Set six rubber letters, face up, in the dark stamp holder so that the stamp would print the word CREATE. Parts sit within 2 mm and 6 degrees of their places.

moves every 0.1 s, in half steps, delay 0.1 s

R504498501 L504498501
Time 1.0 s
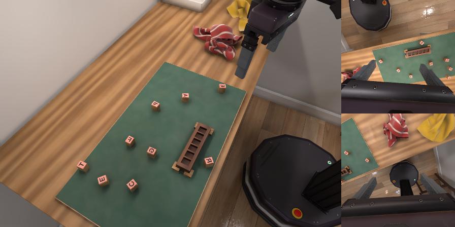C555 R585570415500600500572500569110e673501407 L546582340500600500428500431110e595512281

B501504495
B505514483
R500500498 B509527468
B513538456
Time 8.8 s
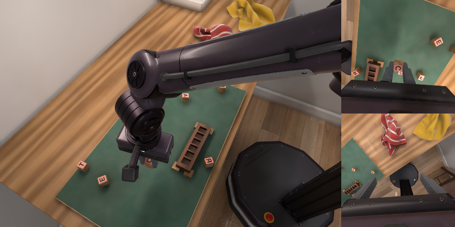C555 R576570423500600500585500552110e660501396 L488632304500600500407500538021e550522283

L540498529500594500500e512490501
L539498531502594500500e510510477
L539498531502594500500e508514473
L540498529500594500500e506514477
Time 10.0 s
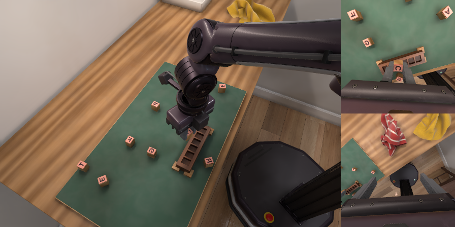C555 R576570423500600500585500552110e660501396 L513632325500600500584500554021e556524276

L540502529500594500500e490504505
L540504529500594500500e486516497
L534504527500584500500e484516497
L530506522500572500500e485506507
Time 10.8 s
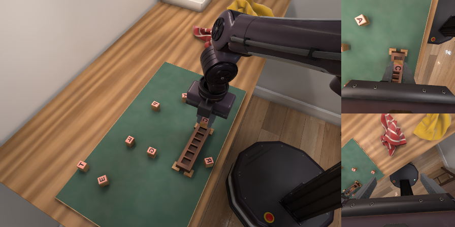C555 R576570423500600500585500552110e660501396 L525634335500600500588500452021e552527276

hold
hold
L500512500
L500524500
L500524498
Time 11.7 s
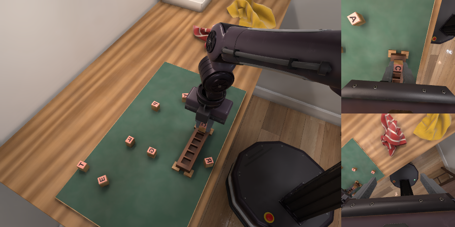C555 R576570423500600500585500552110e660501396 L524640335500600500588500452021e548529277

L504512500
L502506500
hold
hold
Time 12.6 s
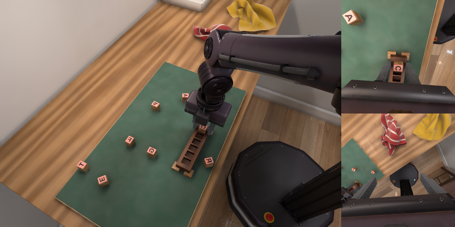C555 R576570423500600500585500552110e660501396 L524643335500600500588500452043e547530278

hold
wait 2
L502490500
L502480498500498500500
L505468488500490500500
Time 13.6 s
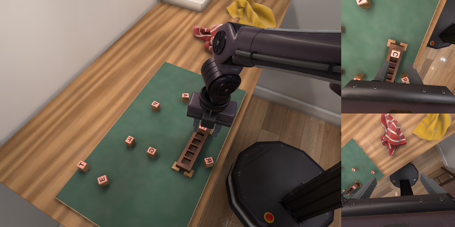C555 R576570423500600500586500552110e660501396 L525636326499600500597501475044e557526273

L508516419500434500500e550540450
L507518439500450500500e538522473
L507510463500470500500
L505502484498486500500
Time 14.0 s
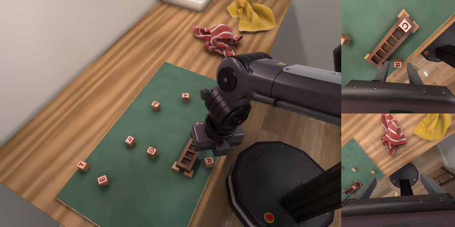C555 R576570422500600500585500552110e660501396 L526639311500600501598500518044e570534262

hold
hold
hold
L502510500500500500500
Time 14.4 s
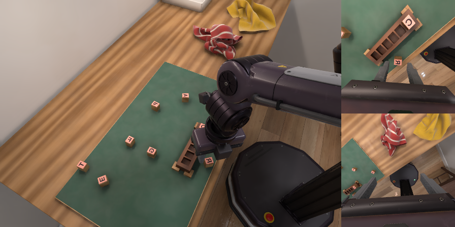C555 R576570423500600500586500552110e660501396 L526639310500600500598500522044e571533261

L502522500
L502528498500498500500
L502528498
L502522500
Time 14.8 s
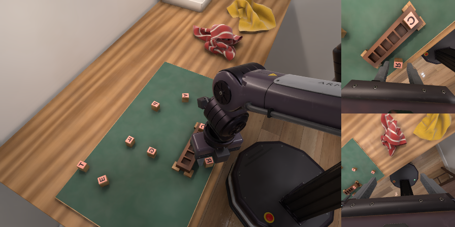C555 R576570423500600500585500552110e660501396 L526644310500600500597500523044e568534262

L502514500
hold
hold
L504498500500500500468
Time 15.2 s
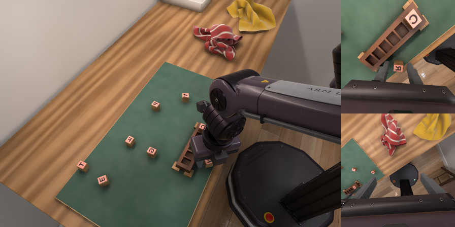C555 R576570423500600500585500552110e660501396 L526647310500600500597500523044e566535262

hold
hold
hold
hold
hold
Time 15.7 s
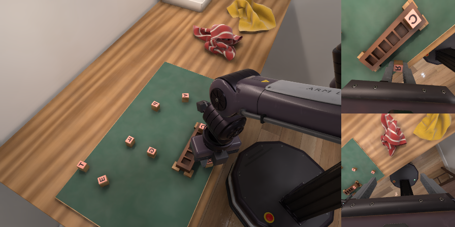C555 R576570423500600500585500552110e660501396 L526647310500600500597500522021e566535262

hold
hold
L502484498
L502468500500498500500
L502450502500490500500
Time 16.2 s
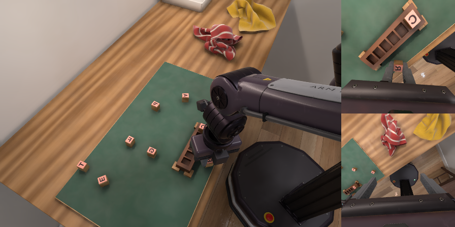C555 R576570423500600500585500552110e660501396 L526645310500600500597500523021e567535262

L502438506500480500500e527508486
L499446512500460500500e511528481
L497464516500440500500e493526489
L496482520500424500500e480510502
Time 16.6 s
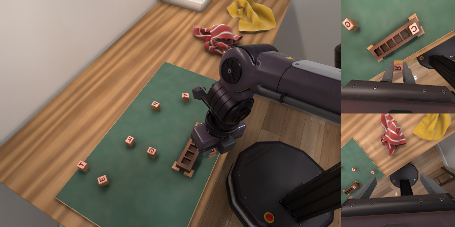C555 R576570423500600500586500552110e660501396 L526633312500600500589500545021e572536259

L496494524500414500500e473502508
L496498526500412500500e468508507
L496498524500412500500e468516505
L498498524500412500500e468516505
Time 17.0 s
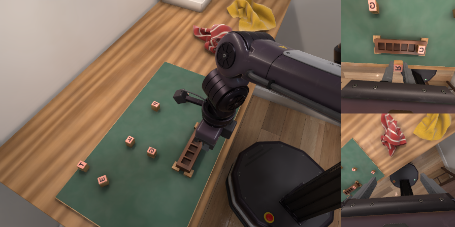C555 R576570423500600500585500552110e660501396 L524632317500600500544500590021e567538260

L496498524500410500500e469504511
L496498524500410500500e471494516
L498498526500410500500e473488518
L498500526500410500500e473496516
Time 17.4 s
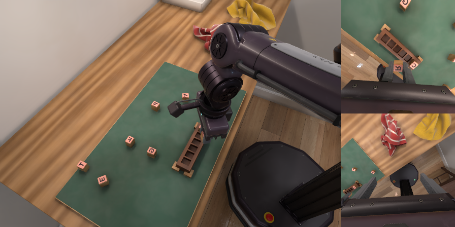C555 R576570423500600500585500552110e660501396 L523632323500600500477500597021e561539262

L496502524500412500500e474492520
L496506522500420500500e473494518
L497508518500432502500
L499506512500452502500
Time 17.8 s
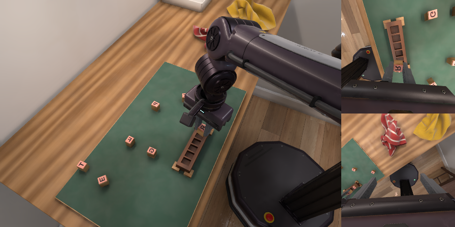C555 R576570423500600500585500552110e660501396 L522633328500600500424500565021e555538266

L500504506500470500500
L502502504500486500500
L504500500500496500500
hold
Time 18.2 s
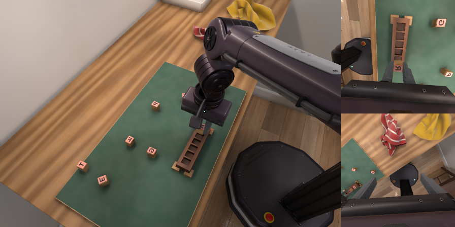C555 R576570423500600500585500552110e660501396 L521634330500600500412500548021e552539267

hold
L502510500
L502522500
L502524500
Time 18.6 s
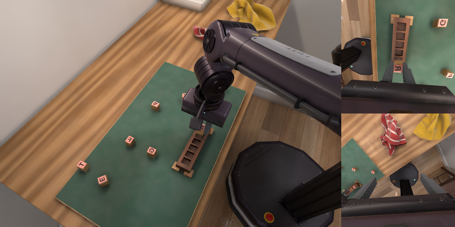C555 R576570423500600500585500552110e660501396 L522636329500600500412500548021e552540267

L504520500
L504516500
L502514500
L502512500
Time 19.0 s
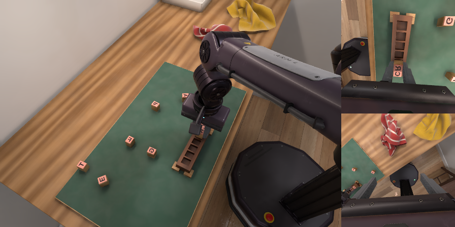C555 R576570423500600500585500552110e660501396 L522641330500600500412500548021e550541268

L502512500
L502508498
hold
hold
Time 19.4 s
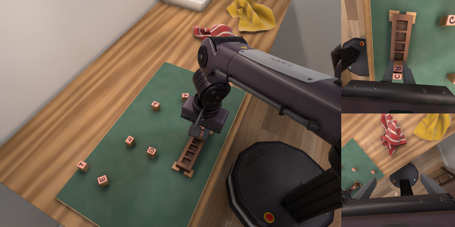C555 R576570423500600500585500552110e660501396 L522643330500600500412500548021e549541269

hold
L502500498500500500523
hold
hold
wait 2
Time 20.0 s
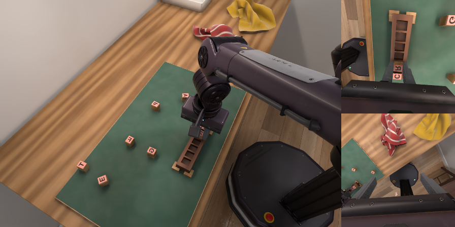C555 R576570423500600500585500552110e660501396 L522643330500600500412500548028e549541269

L504498500
hold
hold
L502498500
hold
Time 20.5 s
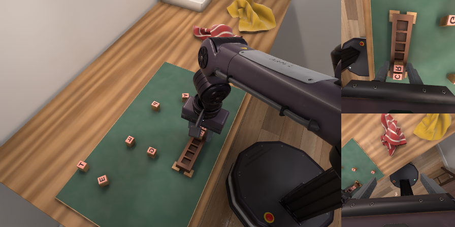C555 R576570423500600500585500552110e660501396 L522643330500600500412500548044e549541269

hold
L502490500
L504480502
L509468511500496500500
L516462525500492500500
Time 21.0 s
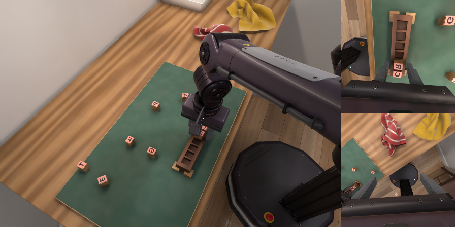C555 R576570423500600500585500552110e660501396 L522640330500600500412500548044e550541268

L528466550500488500500e472500522
L538476573500482500500e452492546
L545488587500478500500e435504561
L548496592500478500500e417548565
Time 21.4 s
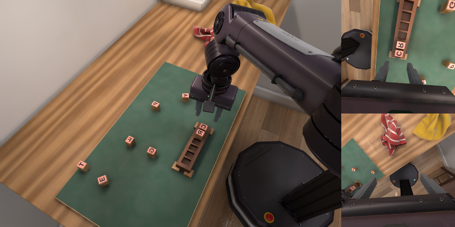C555 R576570423500600500586500552110e660501396 L528634343500600500407500537044e544540273

L542500577500482500500e419580561
L526500550502486500500e447568544
L519500533502490500500e469536535
L518500529500492500500e477506536
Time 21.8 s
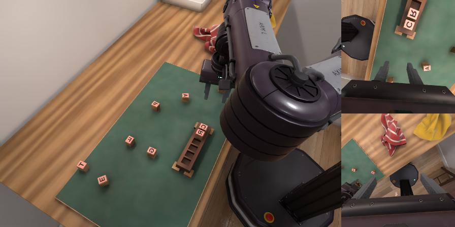C555 R576571423500600500585500552110e660501396 L535634358500600500403500525044e529552285

L519500531500492500500e485476539
L519500533500492500500e493450543
L519502535500492500500e498438548
L524508548502488500500e500432570
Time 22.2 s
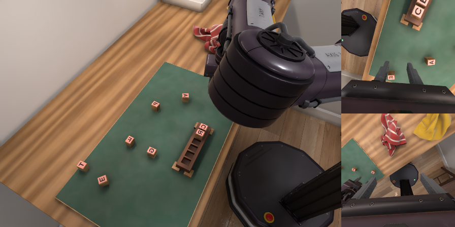C555 R576570423500600500585500552110e660501396 L539635364500600500402500519044e526548294

L533514566502484500500e498436598
L535516563500486500500
L528512544502490500500
L516506523502494500500
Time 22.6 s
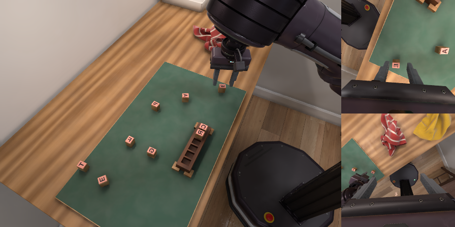C555 R576570423500600500586500552110e660500396 L545638377500600499400500509044e525534313

hold
hold
hold
L502500500
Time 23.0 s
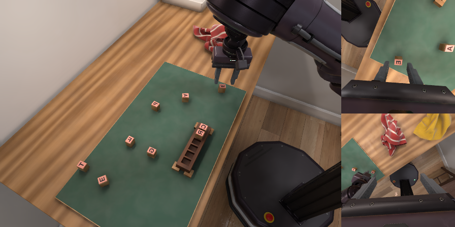C555 R576570422500600500585500552110e660500396 L546639379500600500400500507044e525533317

L502510502
L500522500
L500528498
L502528498
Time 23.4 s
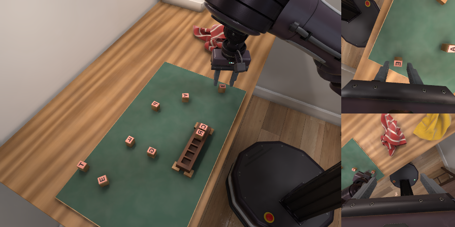C555 R576570423500600500586500552110e660500396 L546642379500600500400500507044e525534319

L504520500
L502512500
hold
L502500500
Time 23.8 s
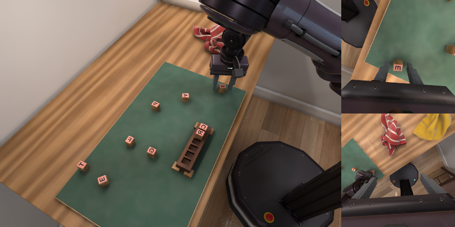C555 R576570423500600500585500552110e660500396 L546647379500600500400500507044e524535321

L502498500500500500468
hold
hold
hold
hold
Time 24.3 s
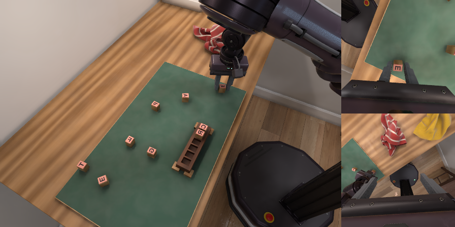C555 R576570423500600500585500552110e660500396 L546647379500600500400500507022e524535322

hold
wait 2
L504486500
L502468498502502500500
L500448494500510500500
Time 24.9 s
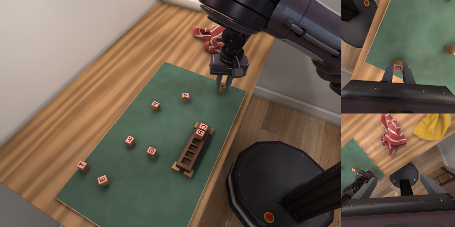C555 R576570423500600500585500552110e660500396 L546646379500600500400500507021e524535321

L497438486500522500500
L492446477500542502500
L487462465498562502500
L481480457498578500500
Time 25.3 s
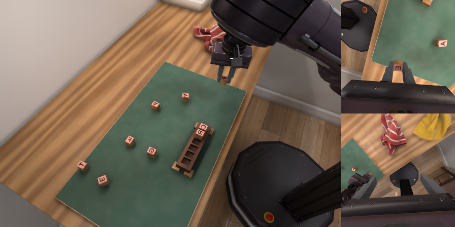C555 R576570423500600500585500552110e660500396 L545634376500600501403500525021e527533311

L478494454500588500500
L478500450500592502500e516514445
L478498450498592502500e520502450
L478496450498592502500e524500450
